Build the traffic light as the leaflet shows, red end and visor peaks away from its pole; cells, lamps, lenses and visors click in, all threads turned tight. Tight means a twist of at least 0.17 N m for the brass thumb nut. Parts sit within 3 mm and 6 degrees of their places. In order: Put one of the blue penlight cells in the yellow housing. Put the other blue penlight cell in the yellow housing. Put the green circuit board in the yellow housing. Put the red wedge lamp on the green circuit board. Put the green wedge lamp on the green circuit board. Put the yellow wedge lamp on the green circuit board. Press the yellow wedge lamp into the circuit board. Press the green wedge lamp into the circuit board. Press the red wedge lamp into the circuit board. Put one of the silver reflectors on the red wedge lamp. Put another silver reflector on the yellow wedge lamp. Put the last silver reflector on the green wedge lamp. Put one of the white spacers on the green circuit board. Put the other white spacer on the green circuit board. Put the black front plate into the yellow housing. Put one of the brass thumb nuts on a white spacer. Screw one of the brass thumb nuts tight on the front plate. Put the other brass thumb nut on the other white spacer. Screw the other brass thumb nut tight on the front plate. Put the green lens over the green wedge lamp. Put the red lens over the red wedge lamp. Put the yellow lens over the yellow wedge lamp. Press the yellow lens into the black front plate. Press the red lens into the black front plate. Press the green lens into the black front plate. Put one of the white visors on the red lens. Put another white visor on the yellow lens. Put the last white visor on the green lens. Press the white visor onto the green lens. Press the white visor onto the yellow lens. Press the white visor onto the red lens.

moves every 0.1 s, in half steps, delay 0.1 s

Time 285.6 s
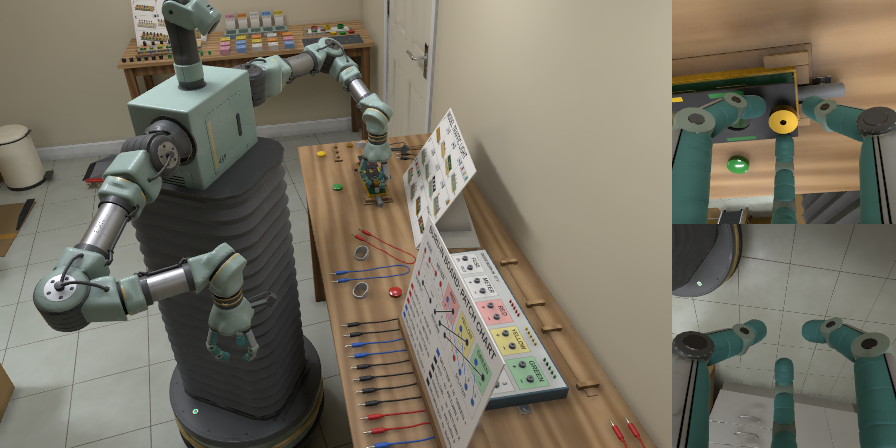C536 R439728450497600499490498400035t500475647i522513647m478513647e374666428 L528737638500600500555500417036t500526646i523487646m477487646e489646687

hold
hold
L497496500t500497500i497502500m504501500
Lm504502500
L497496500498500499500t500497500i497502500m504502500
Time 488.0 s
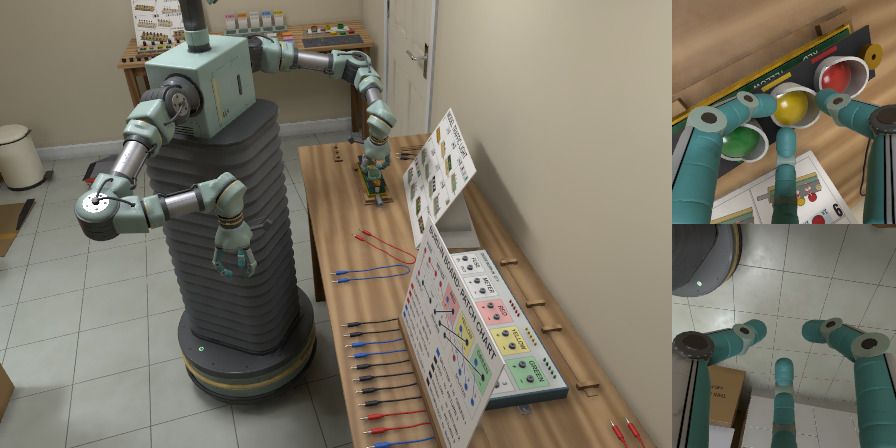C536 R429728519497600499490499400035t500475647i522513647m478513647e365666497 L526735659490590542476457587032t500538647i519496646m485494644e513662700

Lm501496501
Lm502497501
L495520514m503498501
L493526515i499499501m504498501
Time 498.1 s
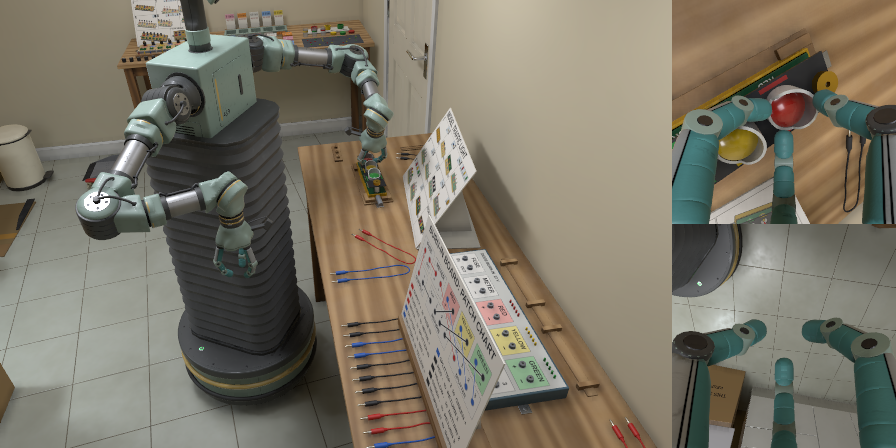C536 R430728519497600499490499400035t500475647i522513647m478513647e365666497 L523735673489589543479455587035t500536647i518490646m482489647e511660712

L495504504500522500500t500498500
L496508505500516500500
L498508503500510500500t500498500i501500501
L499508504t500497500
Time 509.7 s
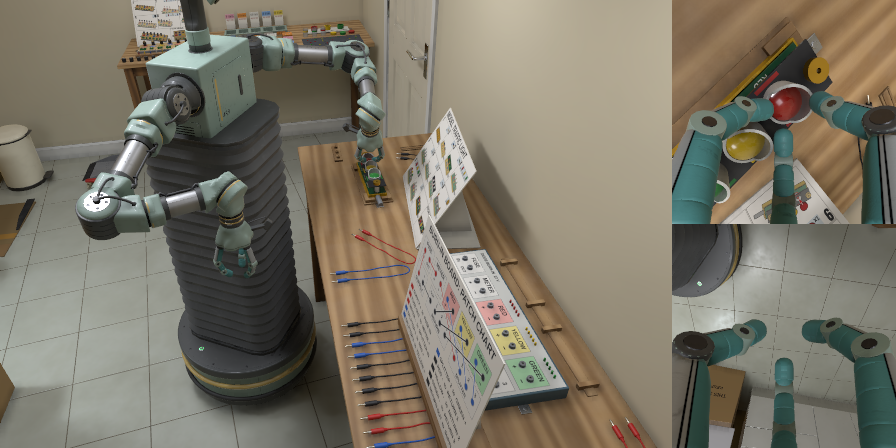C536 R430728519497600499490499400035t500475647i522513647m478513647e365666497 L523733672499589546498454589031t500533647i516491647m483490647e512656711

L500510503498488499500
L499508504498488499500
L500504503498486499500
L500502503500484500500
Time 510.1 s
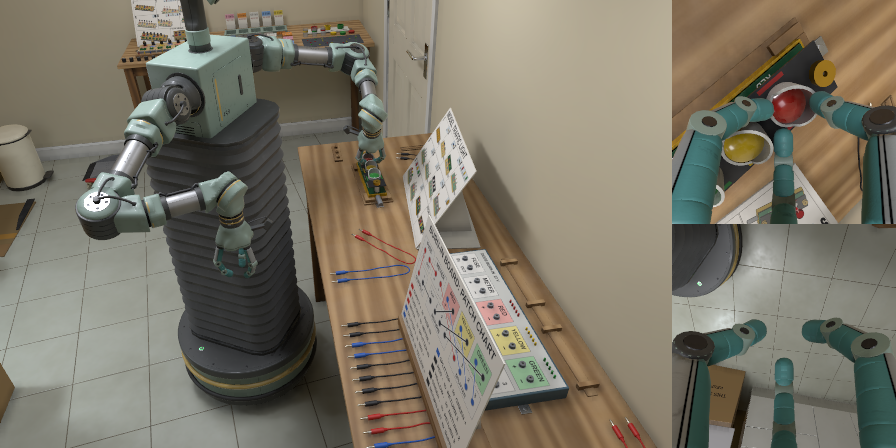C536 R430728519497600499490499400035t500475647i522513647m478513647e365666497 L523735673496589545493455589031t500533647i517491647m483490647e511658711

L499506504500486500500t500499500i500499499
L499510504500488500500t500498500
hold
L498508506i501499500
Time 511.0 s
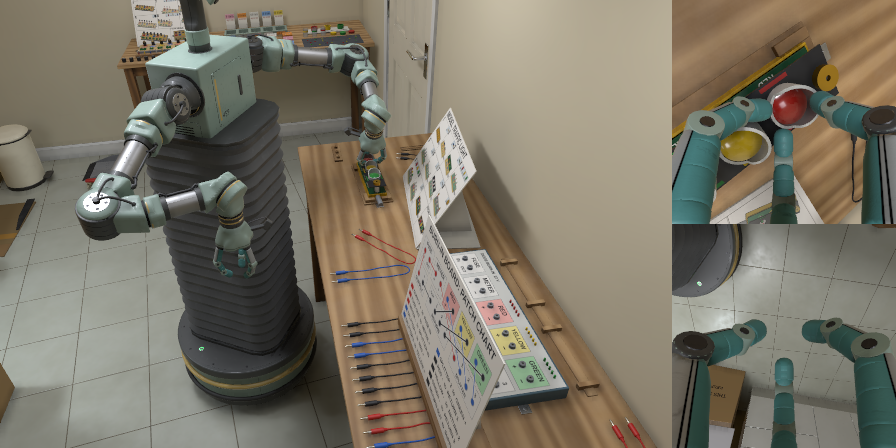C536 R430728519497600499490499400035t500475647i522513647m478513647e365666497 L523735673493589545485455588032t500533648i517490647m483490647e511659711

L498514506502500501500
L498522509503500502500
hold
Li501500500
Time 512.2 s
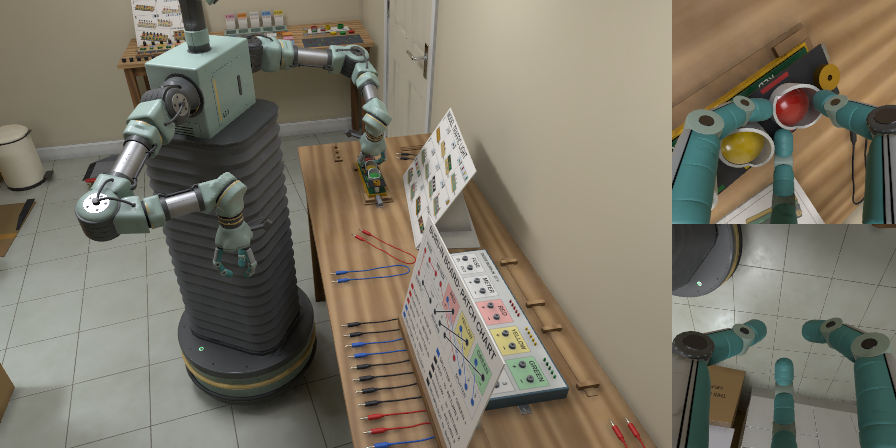C536 R430729519497600499490499400035t500475647i522513647m478513647e365666497 L523736672492587548485451586033t500535647i517491646m483490647e512660708

L499494504496486499500i498500500
L499496504497482500500i498501500
L499498504498484499500
L499498504500488500500i498503500
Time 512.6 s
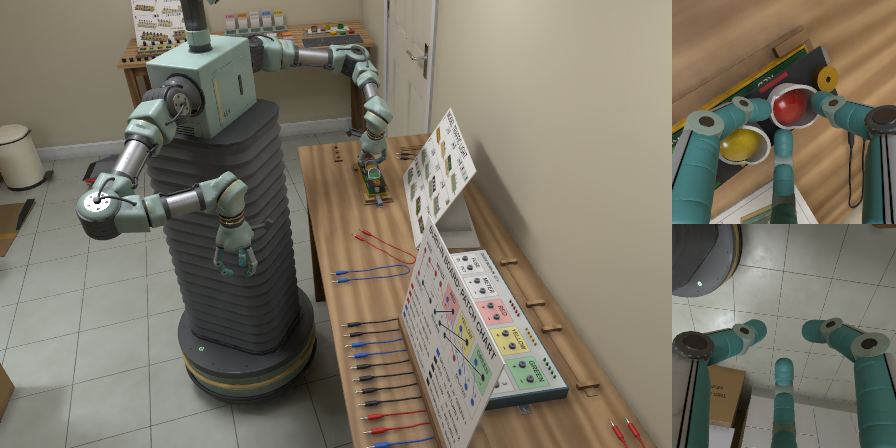C536 R430728519497600499490499400035t500475647i522513647m478513647e365666497 L524735673489588546481453586033t500534647i517489647m483490647e512659709

Li498504499m500501500
Li498505499
hold
hold
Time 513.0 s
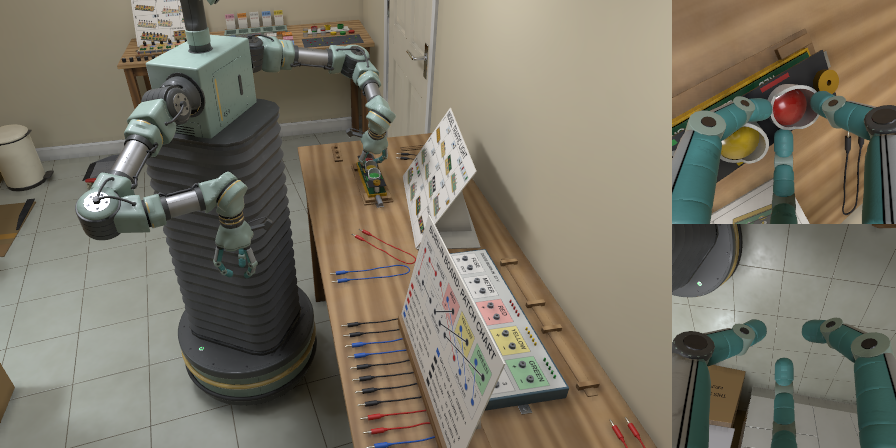C536 R430728519497600499490499400035t500475647i522513647m478513647e365666497 L524735673487588546477452585032t500533647i517490648m483490647e511660710

L499488502
L499480502
L500478500
Li500498500
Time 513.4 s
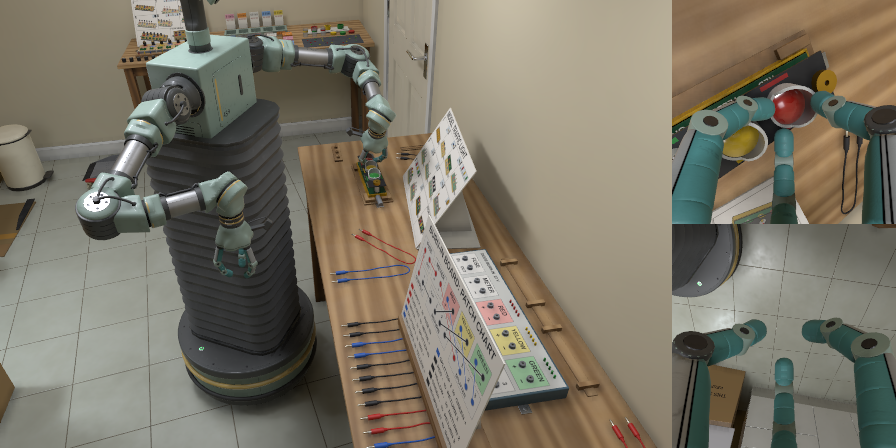C536 R430728519497600499490499400035t500475647i522513647m478513647e365666497 L524734673487588546477452585031t500533647i516493647m483490647e512659710

Li501497500
hold
hold
hold
Li498501500m502501500
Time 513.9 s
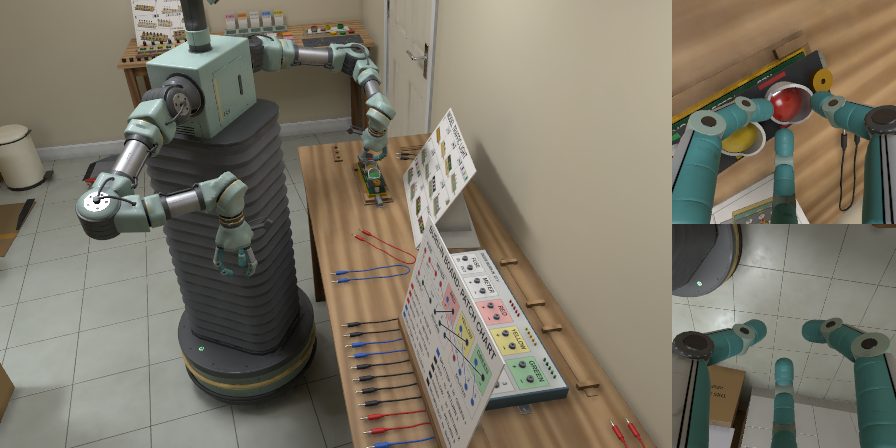C536 R430728519497600499490499400035t500475647i522513647m478513647e365666497 L524733673487588546477452585031t500534647i516491647m484491647e512658710

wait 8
Lt500495500i502499500m498499500
hold
hold
Li502499500m498499500
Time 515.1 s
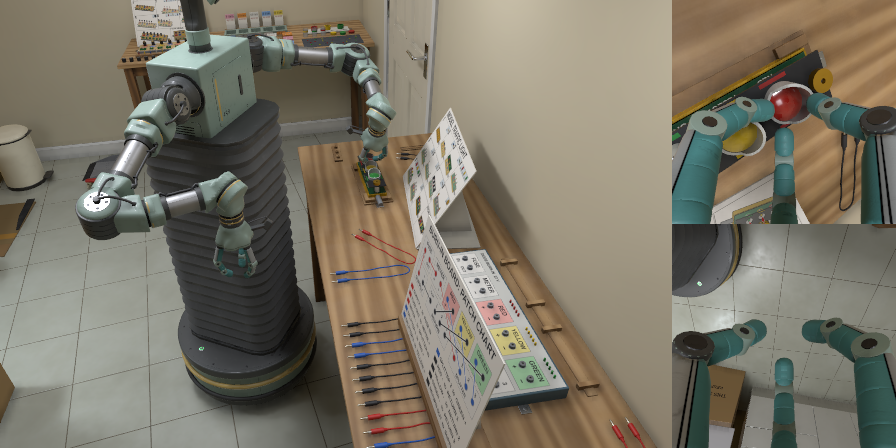C536 R430728519497600499490499400035t500475647i522513647m478513647e365666497 L524733672487588546477453585028t500529647i516491647m483491647e512658710

Li502499500
Lm499499500
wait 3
L496498505496504499500
L494500508494508498500
L493502510494510498500
L494504511495512496500
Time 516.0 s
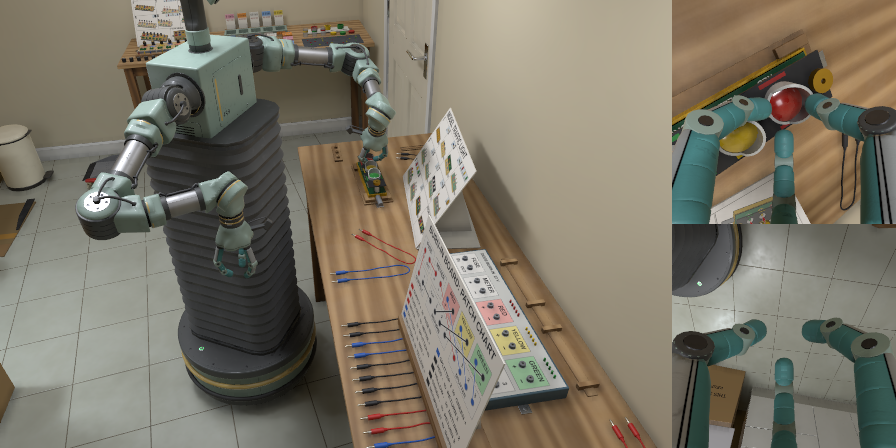C536 R430728519497600499490499400035t500475647i522513647m478513647e365666497 L523733673488589545478454586030t500529647i518490647m482490647e511658711

L495508509
L497512508498508499500
L496512505498508499500
L495508504500512500500
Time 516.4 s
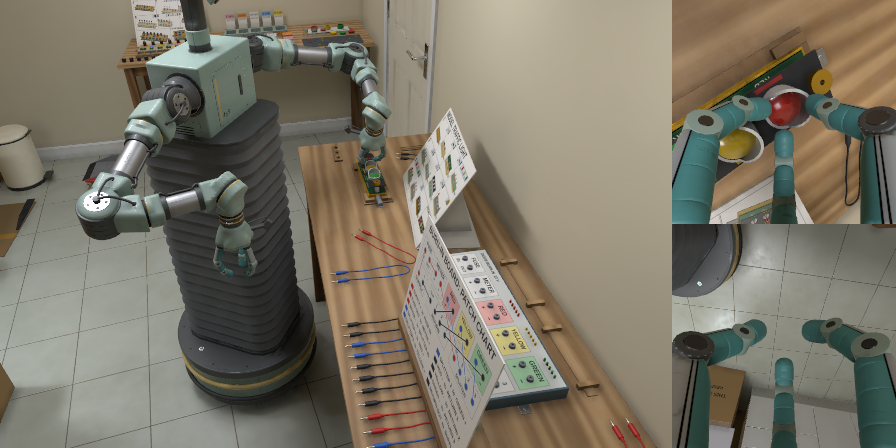C536 R430728519497600499490499400035t500475647i522513647m478513647e365666497 L523734674491590544482456588030t500529647i518490647m482490647e511659713

L495508504500512500500
L495512506500510500500t500499499i500499500
Li501498501
L498512506i502497501m500499499
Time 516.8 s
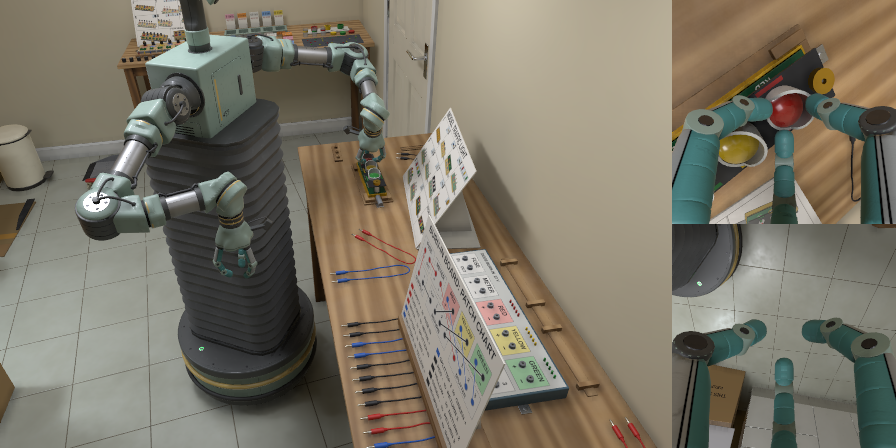C536 R430728519497600499490499400035t500475647i522513647m478513647e365666497 L523735674494590544487456589030t500529647i518490646m482490647e511659713

Li501498501
Lm500497500
hold
hold
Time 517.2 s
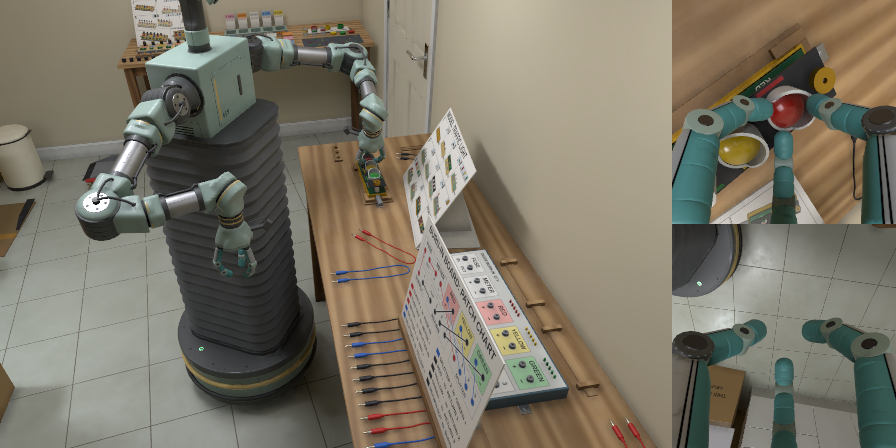C536 R430728519497600499490499400035t500475647i522513647m478513647e365666497 L523735674494589544488455589031t500530646i517491646m482488646e511659712

L497516510
L497522513
hold
Li501498501m500503500
Lm500504500
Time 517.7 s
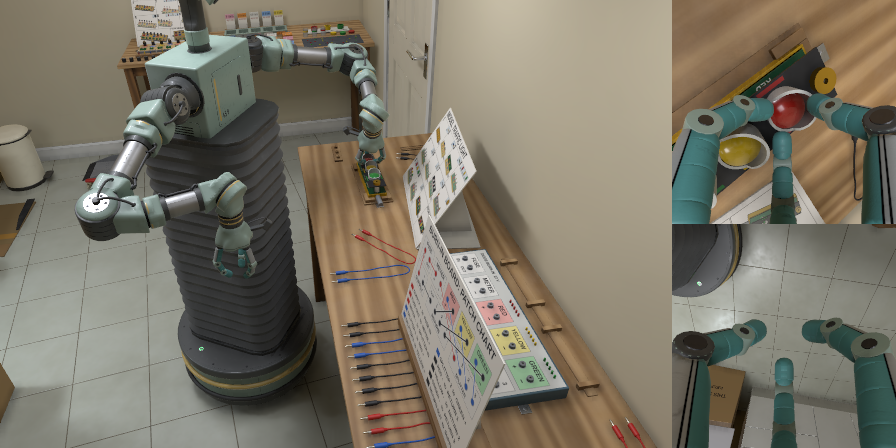C536 R430728519497600499490499400035t500475647i522513647m478513647e365666497 L523735674494589544488455589031t500530646i517491645m482487646e511659712

Lm500504500
L497520513t500499500m500504500
Lm501503500
L497518513m501502500
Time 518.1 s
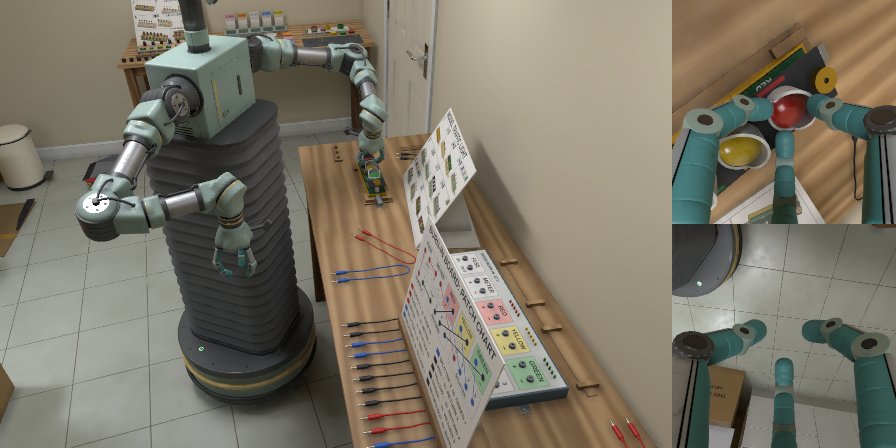C536 R430729519497600499490499400035t500475647i522513647m478513647e365666497 L523735673494589545488455588031t500530645i518491645m481490647e511659712

L497508510497502500500
L498500509
L497498508497508500500
L497498508497514500500m501499500
L495500506500516500500m501498499
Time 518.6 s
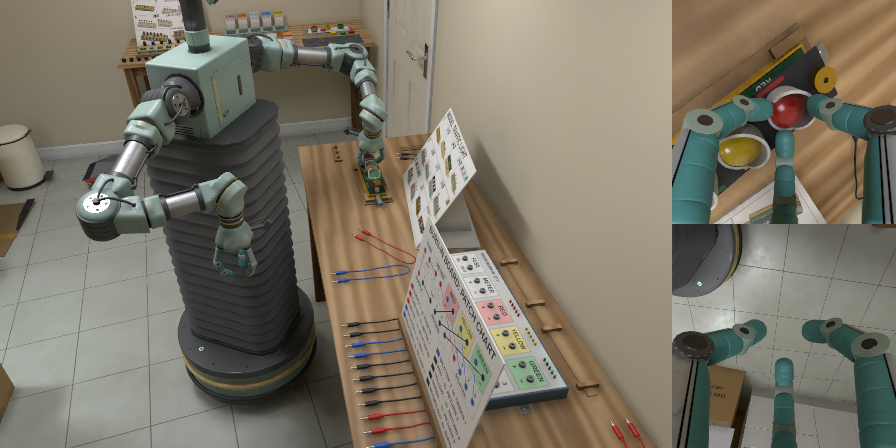C536 R430728519497600499490499400035t500475647i522513647m478513647e365666497 L523735674495589544489455589031t500529645i518490646m481490647e511659712

L495500506500516500500i500501500
Lt500501501
Lm502499500
Lm502500500
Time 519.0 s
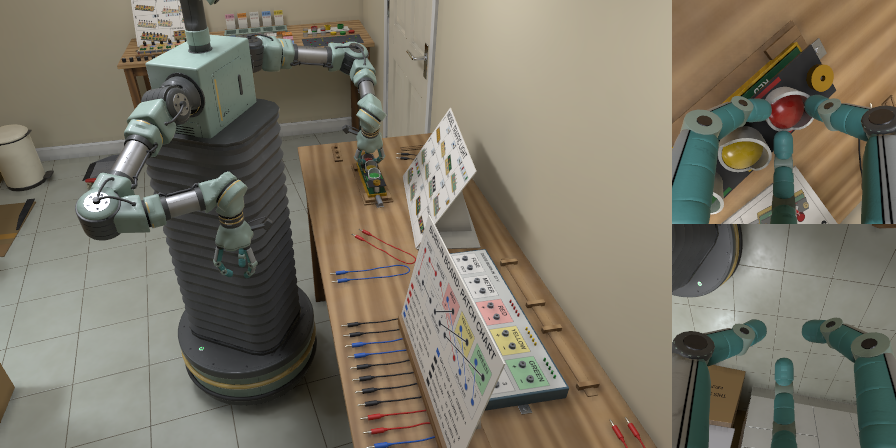C536 R430728519497600499490499400035t500475647i522513647m478513647e365666497 L522735674498590545496455589031t500528645i518490646m481489646e511658713

hold
hold
L499482504
L498462503
L499444502m500502500
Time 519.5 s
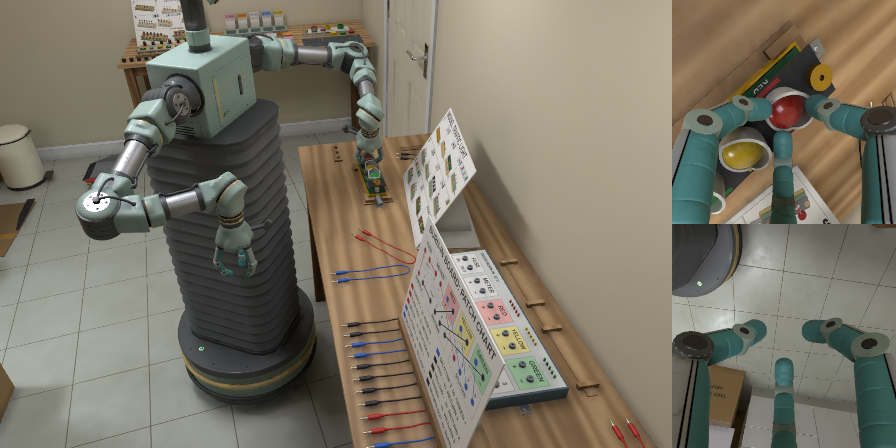C536 R430728519497600499490499400035t500475647i522513647m478513647e365666497 L522734674498589545497455589031t500529646i518490646m482488647e511658713

L499438502
L499452502m499501500
hold
L499486502
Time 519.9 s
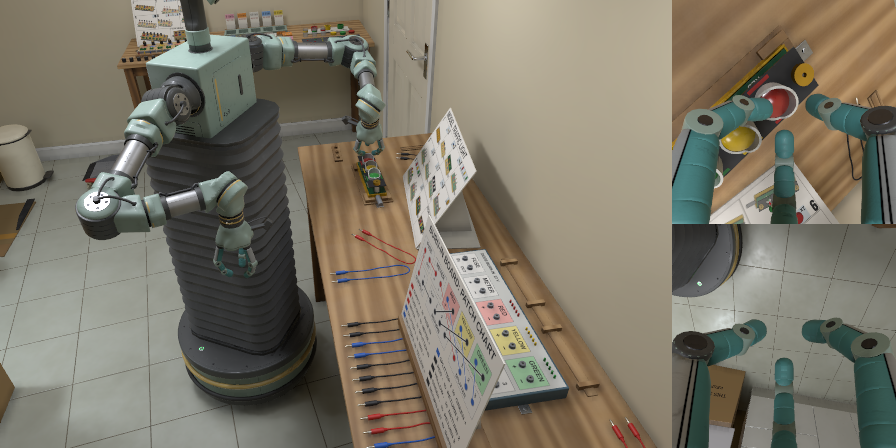C536 R430728519497600499490499400035t500475647i522513647m478513647e365666497 L522726674499590544497456590030t500529646i518491646m482490647e511653714

hold
hold
hold
L497480500494502501500i508494500m492495500
L494460501488502499500t500509500i515490500m486491500
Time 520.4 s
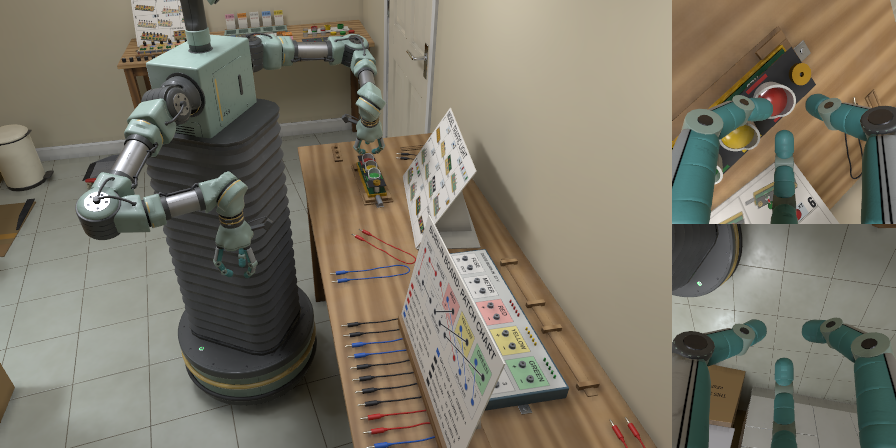C536 R430728519497600499490499400035t500475647i522513647m478513647e365666497 L522725674498590544497456590031t500529646i518491646m482490647e511652714

L483432499476500499500m487492500
L470414497467500497500
L448408493460500499500
L431408488456500499500
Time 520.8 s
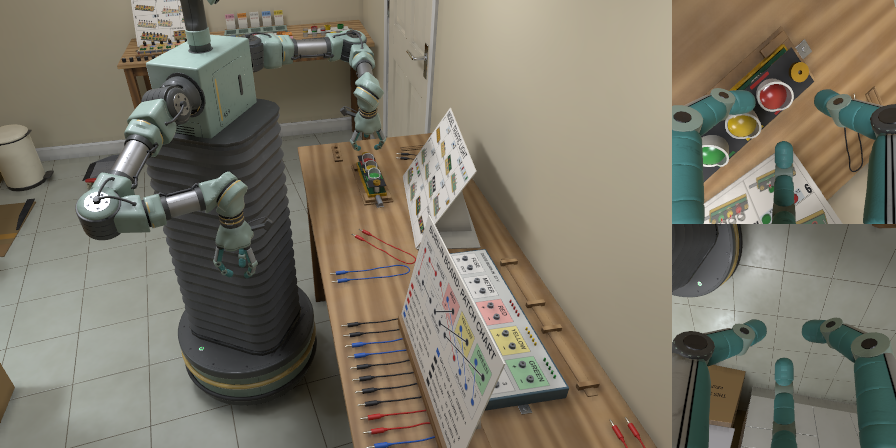C536 R430728519497600499490499400035t500475647i522513647m478513647e365666497 L521718673499593536497464593057t500537646i531481646m469482647e509649720

L421412485456500499500
L419418483456500499500
L430430486463500499500
L443446489470500500500
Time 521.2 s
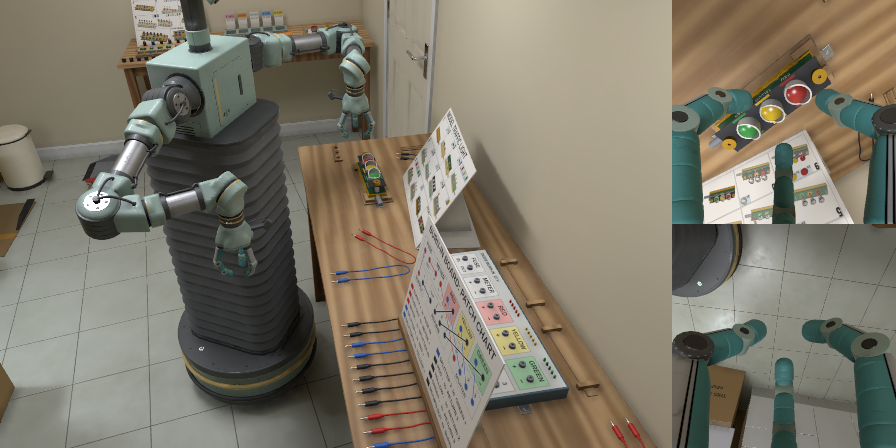C536 R430728519497600499490499400035t500475647i522513647m478513647e365666497 L510705670500599514497486599060t500538646i533481646m467481647e503646732

L464464495
hold
hold
L497496500497500500500
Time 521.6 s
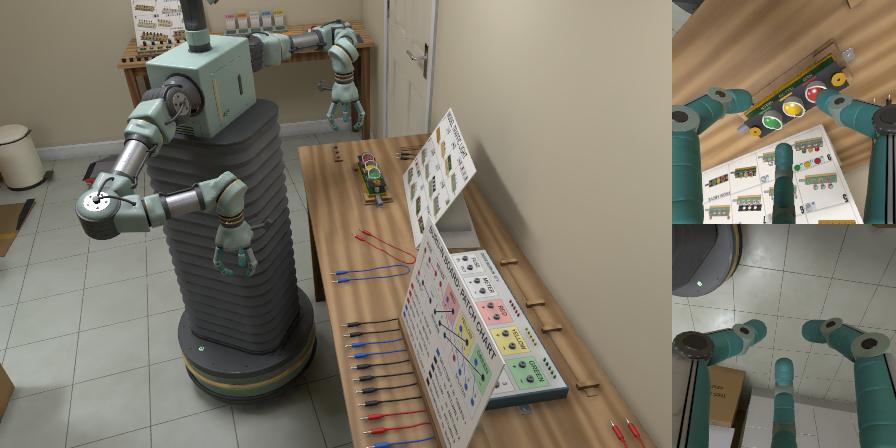C536 R430728519497600499490499400035t500475647i522513647m478513647e365666497 L503698668501600501497499600060t500538646i533481646m467481647e499646738

L497498500
hold
hold
hold
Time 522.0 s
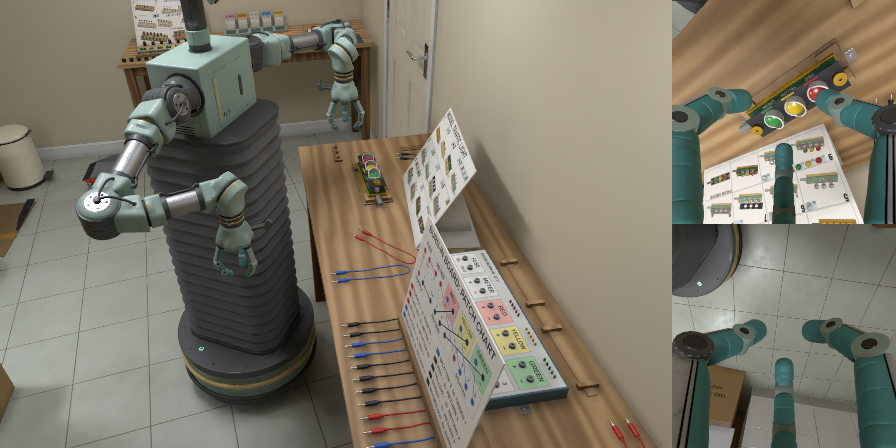C536 R430728519497600499490499400035t500475647i522513647m478513647e365666497 L503698668501600500497500600060t500538646i533481646m467481647e499646738

hold
hold
hold
hold
